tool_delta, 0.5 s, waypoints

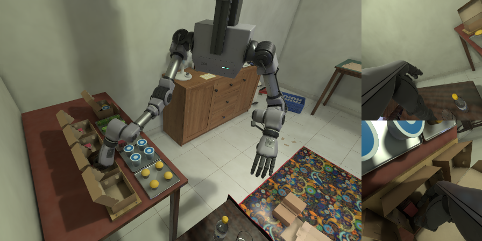R -377 721 601, -80 59 7, 36 58 -73, 10, tips 15 29 124, 22 65 126, 5 43 73, -11 40 66, -27 38 59. L 364 626 539, -8 98 -16, 43 18 89, 96, tips 15 12 123, 26 -105 124, 5 -106 125, -16 -106 122, -40 -102 103. Base. Camera 1583, 3 59 81, 100 -5 0

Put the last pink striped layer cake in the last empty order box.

R478478472500500500501t500499500i500499500m500500501r500500501l500500500 L500500500 B500500500
